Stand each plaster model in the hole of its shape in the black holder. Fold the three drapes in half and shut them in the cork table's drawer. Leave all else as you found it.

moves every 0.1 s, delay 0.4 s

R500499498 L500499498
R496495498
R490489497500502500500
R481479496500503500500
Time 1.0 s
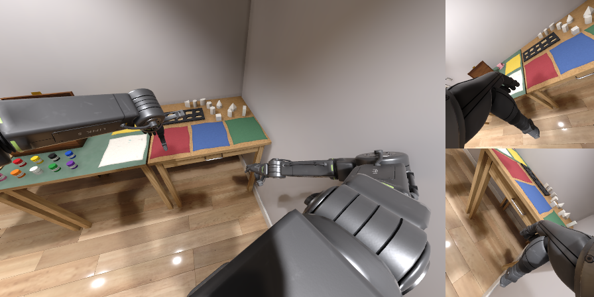C546 R540666352500600500445500584081t513490603i518589604m503590605r489590602l476588586e602576299 L446588342500600500555500416081t513510603i518411604m503411605r489410602l476412586e416526261

R473471494500505500500
R468465493500505500500
R465462493501506500500
R464461493501506500500
R464462493500506500500
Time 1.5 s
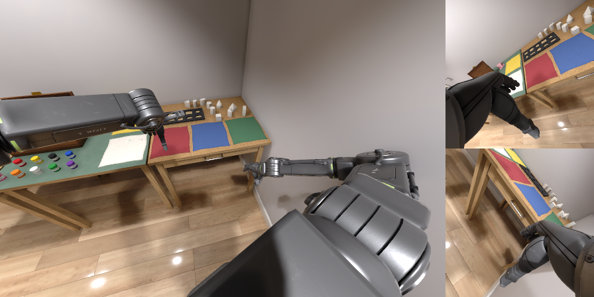C546 R536662352500600500447500585081t513490603i518589604m503590605r489590602l476588586e602576299 L446588342500600500555500416081t513510603i518411604m503411605r489410602l476412586e416526261

R464462493500505500500
R464462493500505500500
R468465493500505500500
R473472494500504500500
R482481496500503500500
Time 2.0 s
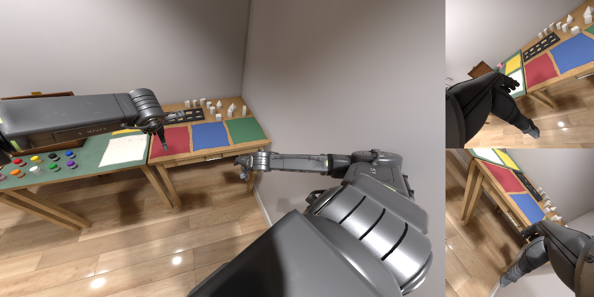C546 R523648349500600500454500589081t513490603i518589604m503590605r489590602l476588586e600578301 L446588342500600500555500416081t513510603i518411604m503411605r489410602l476412586e416526262

hold
hold
hold
R500499498
hold
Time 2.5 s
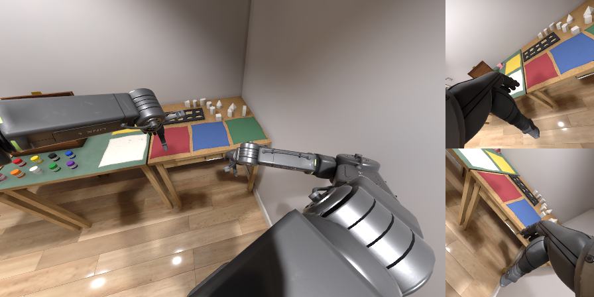C546 R510634347500600500460500592081t513490603i518589604m503590605r489590602l476588586e593586304 L447588342500600500555500416081t513510603i518411604m503411605r489410602l476412586e416526262

hold
L503502497500500497500
L511508495499499490500
L524515492497497480500
L538520488494495469500e490523501
L551520483492492457500e487528500
L563515480489488446500e484535498
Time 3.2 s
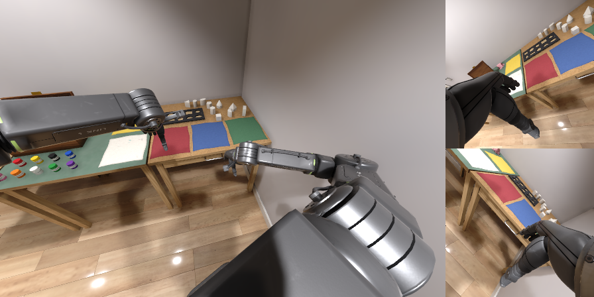C546 R510634347500600500461500592081t513490603i518589604m503590605r489590602l476588586e592586304 L447588342501600500555499416081t513510603i518411604m503411605r489410602l476412586e416526262

L570503479486483435500e481544496
L569487482482478426500e478554491
L559468489477471419500e478561487
L538452499471465413500e479567482
L508442511465459408500e480572474
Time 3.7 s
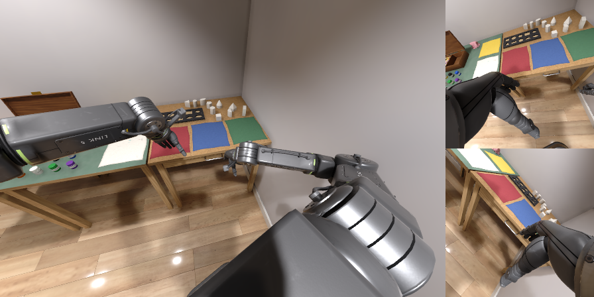C546 R510634347500600500461500592081t513490603i518589604m503590605r489590602l476588586e592586304 L465595337547588493554466423081t513510603i518411604m503410605r489410602l476412586e411535262

L470445523458455405500e482575466
L431461531451452403500e486577459
L396490533446450402500e490576451
L373528524442450403500e494573443
L362565507441451405500e498566437
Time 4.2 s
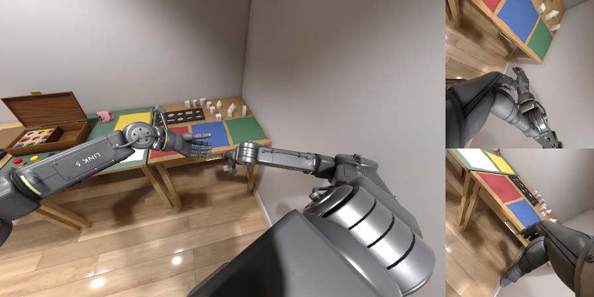C546 R510634347500600500461500592081t513490603i518589604m503590605r489590602l476588586e592586304 L490579335598491516498408461081t513510603i518411604m503410605r489410602l476412586e403559256

L366593483441453410500e501557433
L379608458443455418500e501545431
L400610436445459429500e500533431
L423599419448465441500e498520434
L445581409451472451500e496508438
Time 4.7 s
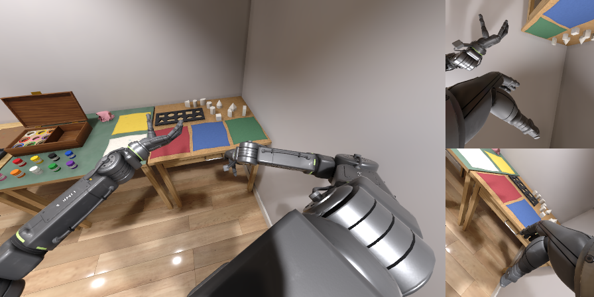C546 R510634347500600500461500592081t513490603i518589604m503590605r489590602l476588586e592586304 L452573349508452587412456484081t513510603i518411604m503410605r489410602l476412586e397588236

L465559405455481459500e494499443
L482539407459489466500e493492449
L495522413464496471500e493488456
L504509421469501476500e493486463
L509500431474504480500e494485469
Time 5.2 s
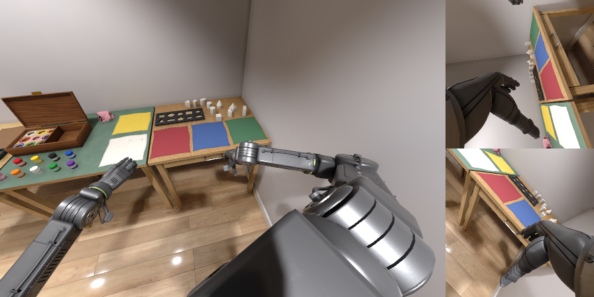C546 R510634347500600500461500592081t513490603i518589604m503590605r489590602l476588586e593586305 L403623324454563562433521429081t513510603i518411604m503410605r489410602l476412586e396601207

L511495442478505483500e495486476
L510492454483505486500e496488482
L508492466488505490500e497491488
L506494478492504494500e498495493
hold
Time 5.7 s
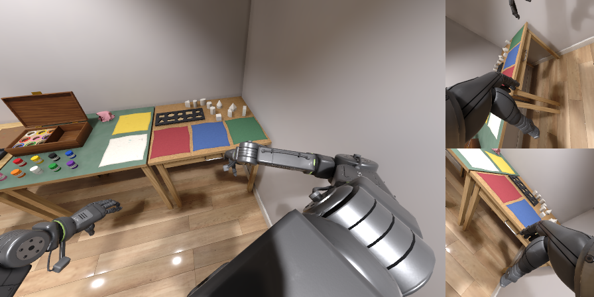C546 R510634348500600500461500592081t513490603i518589604m503590605r489590602l476588586e593586305 L400634287485597517445506417081t513510603i518411604m503410605r489410602l476412586e394596188

hold
hold
hold
hold
hold
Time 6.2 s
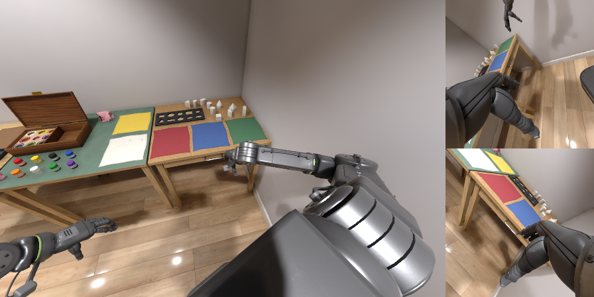C546 R510634348500600500461500592081t513490603i518589604m503590605r489590602l476588586e592586305 L404632273500600501440500420081t513510603i518411604m503410605r489410602l476412586e393593182

L500499498
L501499498
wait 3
L500499499
B504497503
B510492510
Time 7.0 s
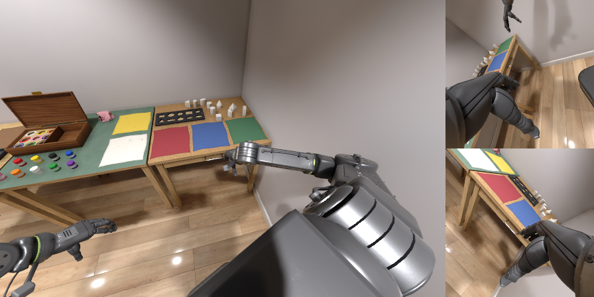C546 R510634348500600500461500592081t513490603i518589604m503590605r489590602l476588586e592586305 L404632272500600500440500420081t513510603i518411604m503410605r489410602l476412586e392592182

B517486517
B524481523
B532476530
B538472536
B543468541
B548465545
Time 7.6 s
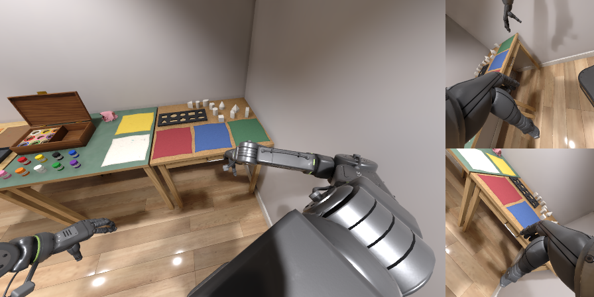C546 R510634348500600501461500592081t513490603i518589604m503590605r489590602l476588586e592587309 L404631273500600500440500420081t513510603i518411604m503410605r489410602l476412586e393592184

B552462549
B555460552
B557459553
B558458554
B558458554
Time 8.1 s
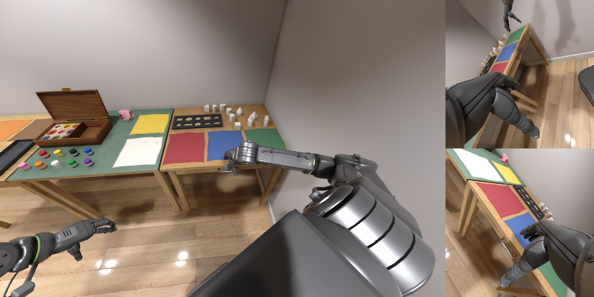C546 R510634348500600500461500592081t513490603i518589604m503590605r489590602l476588586e592586306 L404631273500600500440500420081t513510603i518411604m503410605r489410602l476412586e392592182

B557459554
B555460552
B552462549
B548465544
B542469540
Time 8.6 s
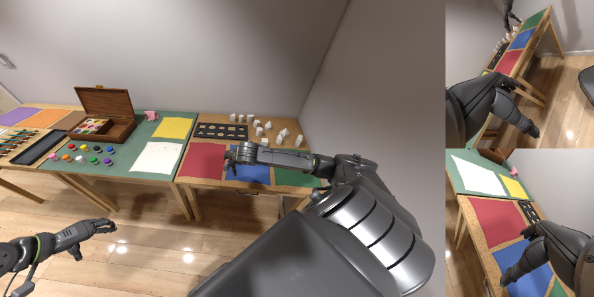C546 R510634348500600500461500592081t513490603i518589604m503590605r489590602l476588586e592586305 L404631272500600500440500420081t513510603i518411604m503410605r489410602l476412586e392592182

B537473535
B531477529
B524482523
B516487516
B509493509
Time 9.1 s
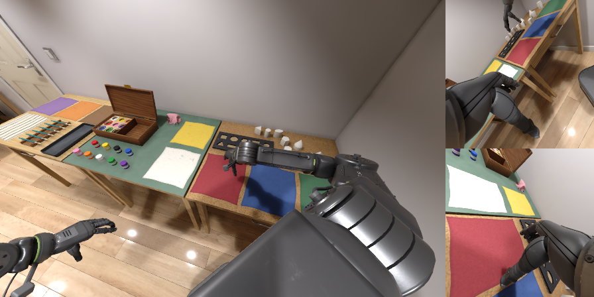C546 R510634347500600500461500592081t513490603i518589604m503590605r489590602l476588586e592586304 L404631272500600500440500420081t513510603i518411604m503410605r489410602l476412586e392592180

hold
hold
hold
hold
hold
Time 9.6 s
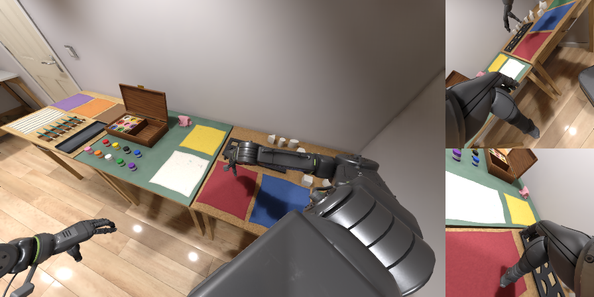C546 R510634347500600500461500592081t513490603i518589604m503590605r489590602l476588586e593586304 L404631271500600500440500420081t513510603i518411604m503410605r489410602l476412586e392592180

hold
hold
hold
hold
B503495500
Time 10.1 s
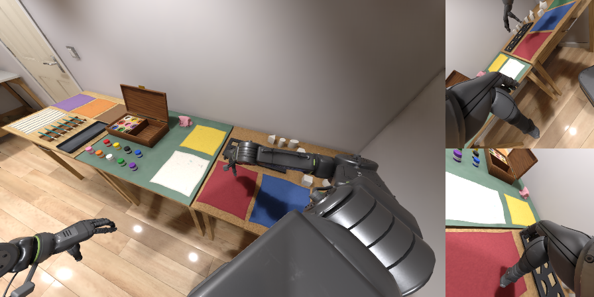C546 R510634348500600500461500592081t513490603i518589604m503590605r489590602l476588586e592586305 L404631272500600500440500420081t513510603i518411604m503410605r489410602l476412586e392592182

B510484500
B518472500
B524462500
B529454500
B533449500
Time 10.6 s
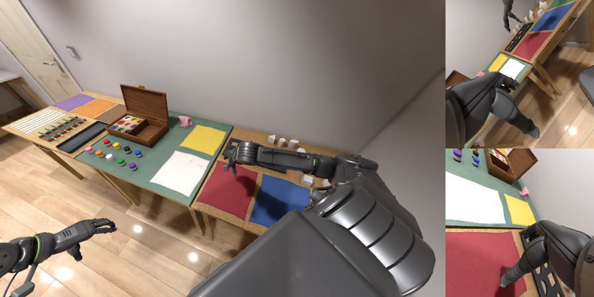C546 R510634348500600500461500592081t513490603i518589604m503590605r489590602l476588586e593586306 L404631273500600500440500420081t513510603i518411604m503410605r489410602l476412586e393592182

B534447500
B532449500
B529454500
B524462500
B517472500
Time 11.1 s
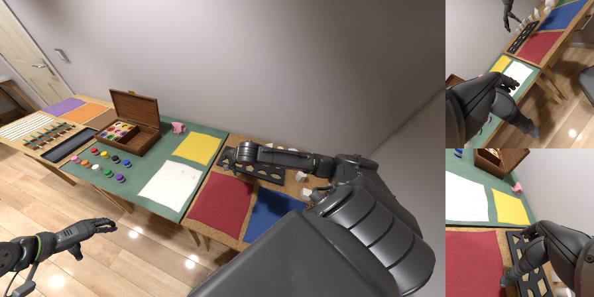C546 R510634348500600500461500592081t513490603i518589604m503590605r489590602l476588586e592586305 L404631273500600500440500420081t513510603i518411604m503410605r489410602l476412586e392592182

B510484500
hold
hold
hold
hold
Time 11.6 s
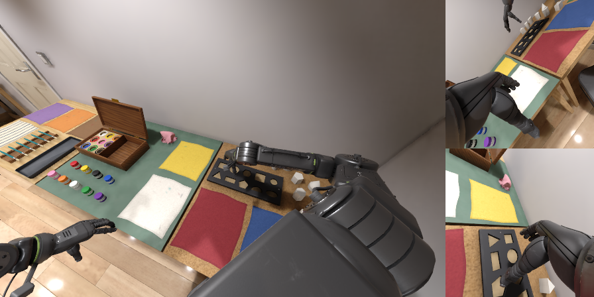C546 R510634347500600500461500592081t513490603i518589604m503590605r489590602l476588586e592586305 L404631271500600499440499420081t513510603i518411604m503410605r489410602l476412586e392592181

hold
hold
hold
hold
R507500496
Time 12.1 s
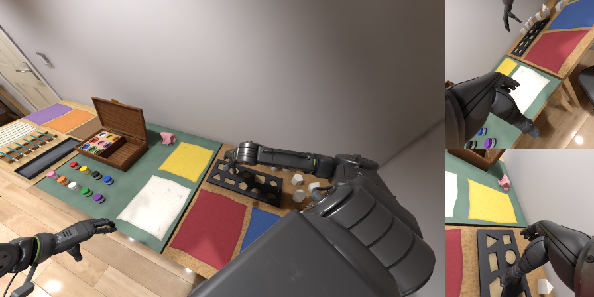C546 R510634348500600500461500592081t513490603i518589604m503590605r489590602l476588586e593586306 L404631273500600500440500420081t513510603i518411604m503410605r489410602l476412586e393592182

R517502495500501500500
R530504494500503500500
R539506492500504500500
R544506490500504500500
R545506489500504500500
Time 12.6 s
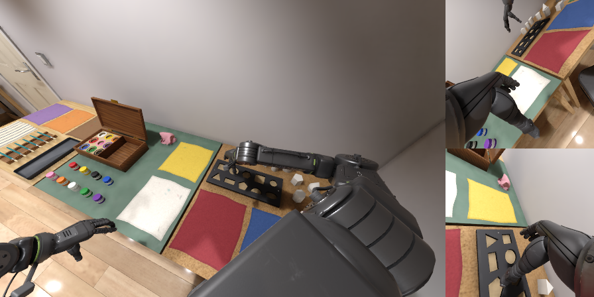C546 R510634348500600500461500592081t513490603i518589604m503590605r489590602l476588586e593586305 L404631272500600500440500420081t513510603i518411604m503410605r489410602l476412586e392592182

R545506489500504500500
R544506489500504500500
R544507489499504500500
R544506489499504499500
R539505490
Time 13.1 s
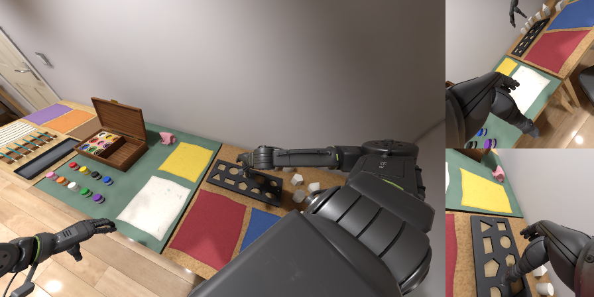C546 R526636344500600501466499594081t513490603i518589604m503590605r489590602l476588586e603567303 L404631272500600500440500420081t513510603i518411604m503410605r489410602l476412586e392592182

R531503492500503499500
R519502495
R509500497500501500500
hold
hold
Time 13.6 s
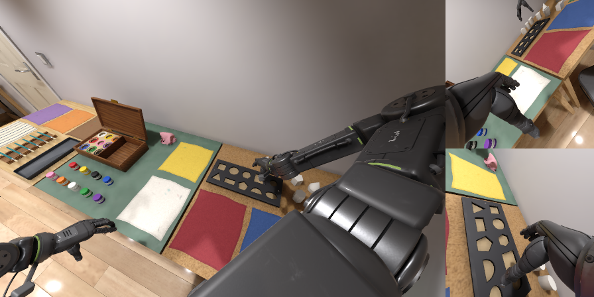C546 R543639340500600500470500596081t513490603i518589604m503590605r489590602l476588586e601540307 L404631272500600500440500420081t513510603i518411604m503410605r489410602l476412586e392592182

hold
hold
hold
hold
R500499498
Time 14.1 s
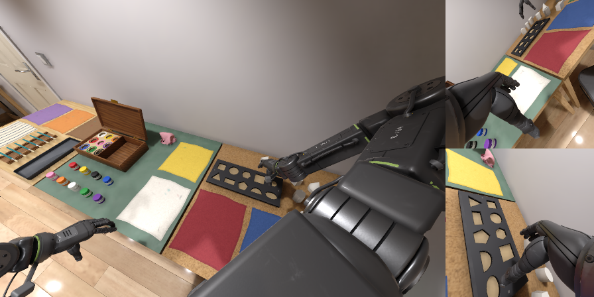C546 R549640339500600500472500596081t513490603i518589604m503590605r489590602l476588586e600537307 L404631272500600500440500420081t513510603i518411604m503410605r489410602l476412586e392592182

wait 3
R509500496500501500500
R519500493500503500500
R533500488500505500500
R543499484500506500500
R549499481500507500500
R551500480500507500500
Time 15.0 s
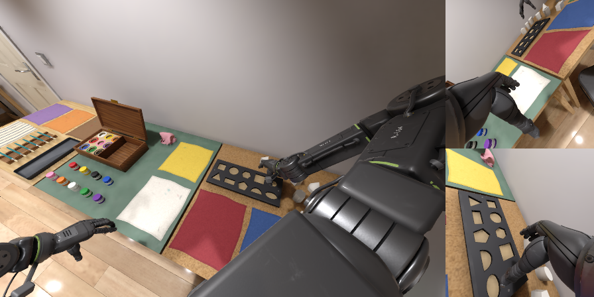C546 R550640338500600500473500596081t513490603i518589604m503590605r489590602l476588586e600536306 L404631272500600500440500420081t513510603i518411604m503410605r489410602l476412586e392592182

R552500481500508500500
R551500481500507500500
R544500484499506499500
R534500487499505499500
R520500492
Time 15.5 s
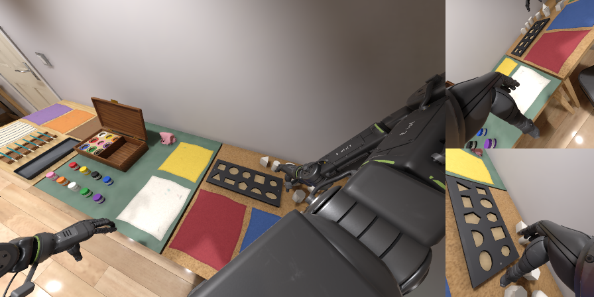C546 R568640332499600500482499598081t513490603i518589604m503590605r489590602l476588586e601528302 L404631272500600500440500420081t513510603i518411604m503410605r489410602l476412586e392592182

hold
hold
hold
hold
hold
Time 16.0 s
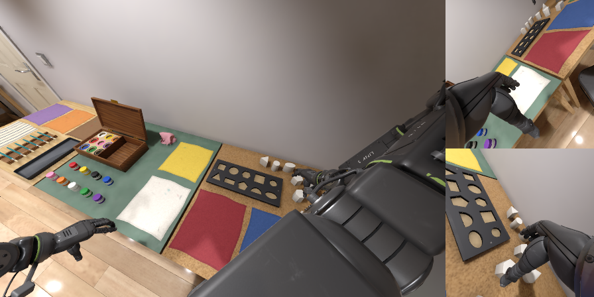C546 R584640327500600500489500599081t513490603i518589604m503590605r489590602l476588586e603524298 L404631272500600500440500420081t513510603i518411604m503410605r489410602l476412586e392592182

R497501503501499500500
R490504509503496499500
R481507517505493498500
R472509525507491497500
R464510532509490495500
R456510538511489494500
R450509541512489493500
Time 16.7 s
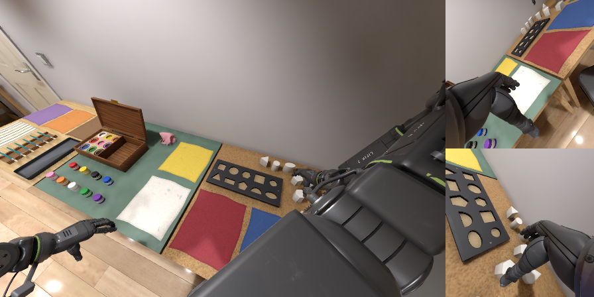C546 R583641328500600501488499599081t513490603i518589604m503590605r489590602l476588586e603525298 L404631272500600500440500420081t513510603i518411604m503410605r489410602l476412586e392592182

R447506544512490492500
R446502545510492491500
R449498544508494490500
R454494541505496490500e497558500
R463491537500497490500e496560494
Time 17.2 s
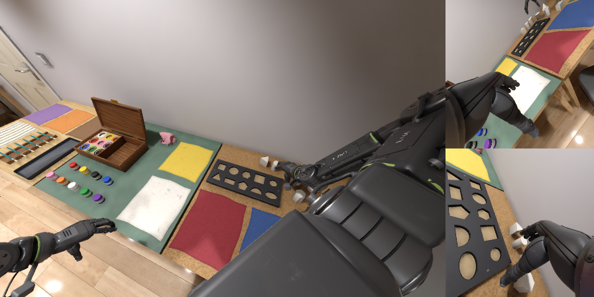C546 R567645342507599514473489596081t513490603i518589604m503590605r489590602l476588586e604538302 L404631272500600500440500420081t513510603i518411604m503410605r489410602l476412586e392592182

R475489531495498491500e496561487
R487488525491498493500e495561481
R499489518488497496500e494559476
R509491511486495499500e493556471
R518493504485492503500e491551468
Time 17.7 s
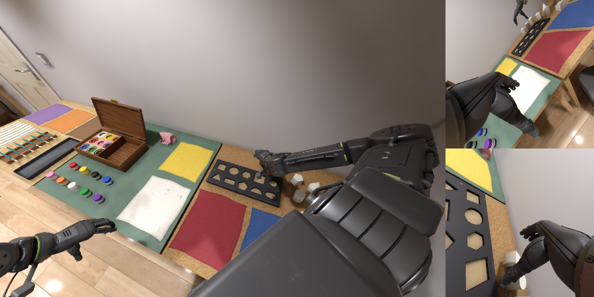C546 R547645361519595524462485591081t513490603i518589604m503590605r489590602l476588586e604562303 L404631272500600500440500420081t513510603i518411604m503410605r489410602l476412586e392592182

R524494498486490506500e490547466
R529496493489489508500e490542465
R532497490492488510500e490536466
R533499487495489510500e490530468
R531499486498490510500e490525471
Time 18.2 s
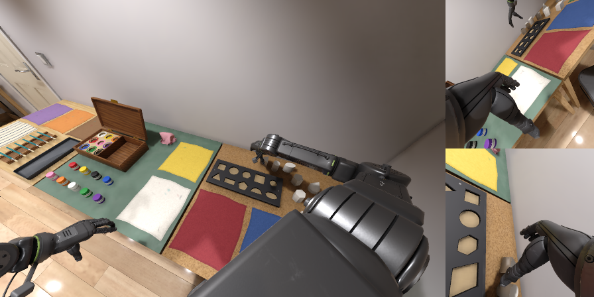C546 R545641368524597510458501591081t513490603i518589604m503590605r489590602l476588586e601586293 L404631272500600500440500420081t513510603i518411604m503410605r489410602l476412586e392592181

R528500486500491509500e491520475
R524500488501493507500e492515480
R518500490501495505500e494510485
R512500493501497503500
hold
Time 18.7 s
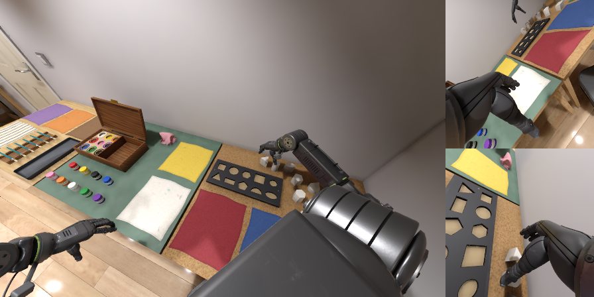C546 R558640364508600498442506581081t513490603i518589604m503590605r489590602l476588586e597601279 L404631272500600500440500420081t513510603i518411604m503410605r489410602l476412586e392592182

hold
hold
hold
hold
Ri501500500r500493501l500499501
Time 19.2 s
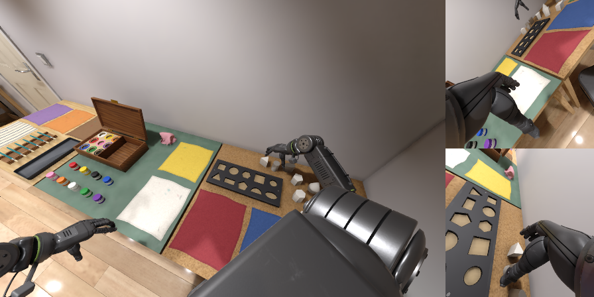C546 R565640361500600500436500576081t513490603i518589604m503590605r489590602l476588586e595606272 L404631272500600500440500420081t513510603i518411604m503410605r489410602l476412586e392592182

Rm501500500r500468497l501483506
Ri502500500m502500500r501447475l505456499
Rr502456458l506448476
Rr501479463l504466460
Rr501496480l501490469
Rr500499495l500501485
Rr500500498
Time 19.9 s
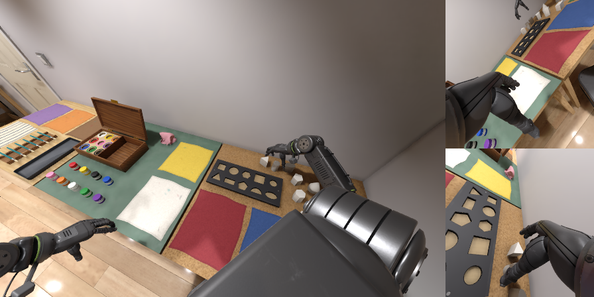C546 R566640361500600500436500576081t513490603i519589604m504590605r490555597l478566592e595606273 L404631272500600500440500420081t513510603i518411604m503410605r489410602l476412586e392592182

R501501500500502501500t500505501i500492501m500494500r500501496l500500498
R502503502500505501500t500511501i500486501m500489500
R505506504500510500500t500511501m500488500
R507508507500515500500t500505500i500496500m500495500
R509511508500519500500t500505500i500498500m500495500
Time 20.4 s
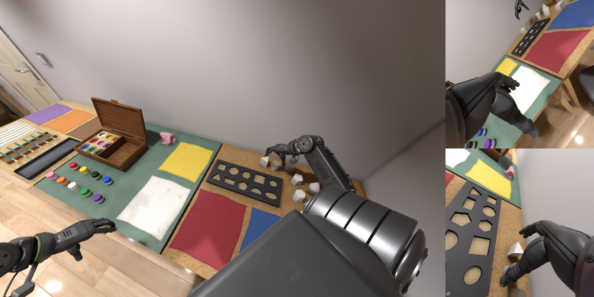C546 R566640361500600500436500576081t513489603i520589604m505590605r491533559l482533552e595606273 L404631272500600500440500420081t513510603i518411604m503410605r489410602l476412586e392592182

R509512509501521500500t500505500i500497500m500498500l501500499
R509512510501521500500t500515500i500492500m500493499r500500498l501500498
R509512510501521500500t500504500i500498500m500498500r500499500l501500500
R509512510500521500500t500497500i500503500m500501500r500500501
R510512510500521500500m500502501r500500501l500500501
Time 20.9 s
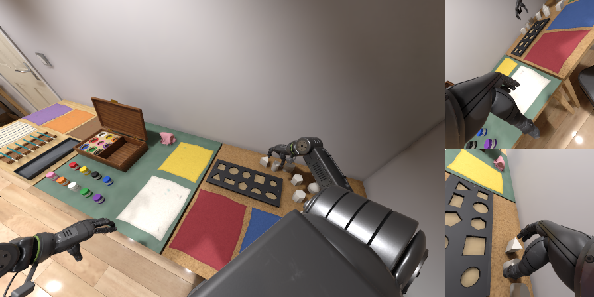C546 R568643363500600499448500586063t513501604i520576605m505577605r491534556l482533551e593608272 L404631272500600500440500420081t513510603i518411604m503410605r489410602l476412586e392592182

R510513510500521499500m500501500
R510513510501521499500
R509513509501521500500
R509512509500521500500
R508511508500519500500
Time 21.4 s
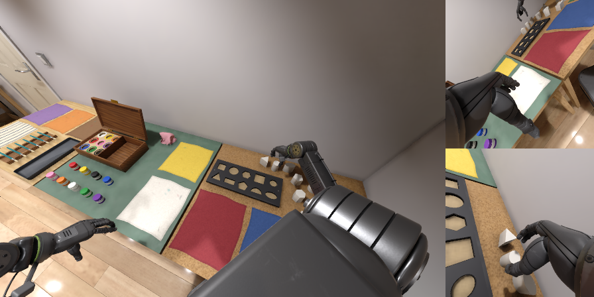C546 R572649368499600500477500597056t513506605i520574605m505575605r491534556l482533550e587612272 L404631272500600500440500420081t513510603i518411604m503410605r489410602l476412586e392592182

R507509507500516499500
R505506505501511499500
hold
hold
R501500499500500500500
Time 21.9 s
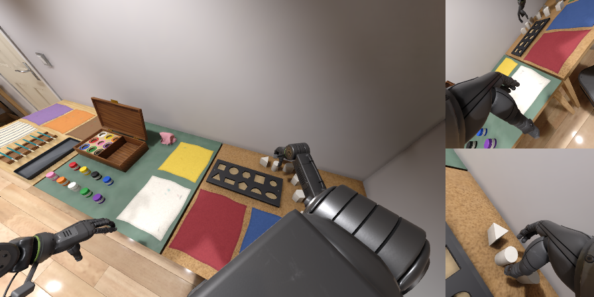C546 R575654372499600500505500600058t513504605i520575605m505575605r491534556l482533550e579616275 L404631272500600500440500420081t513510603i518411604m503410605r489410602l476412586e392592182

R500499499
hold
R500499499
hold
hold
R501503499
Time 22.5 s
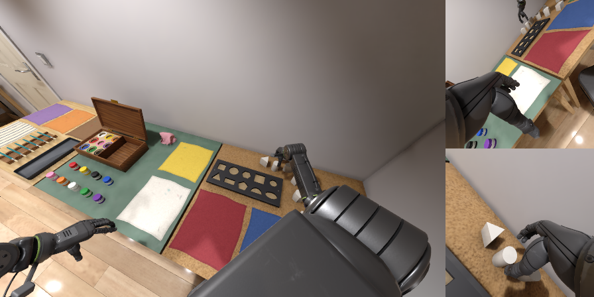C546 R577656374499600500518500598058t513504605i520575605m505575605r491534556l482533550e577618276 L404631272500600500440500420081t513510603i518411604m503410605r489410602l476412586e392592182

R501507500
R501512500
R501516500
R501519499
R501519499500500499500
R501516500
R501512500
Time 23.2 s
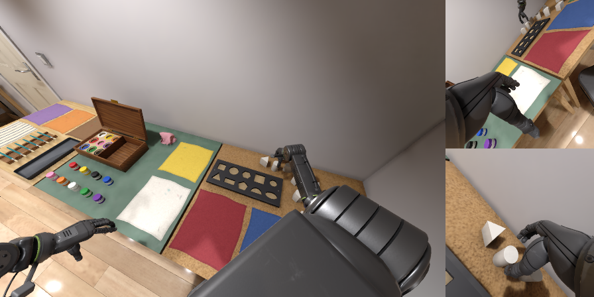C546 R577658374499600500517500598058t513504605i520575605m505575605r491534556l482533550e576618276 L404631272500600500440500420081t513510603i518411604m503410605r489410602l476412586e392592182

R501507499
R501503499
hold
hold
hold
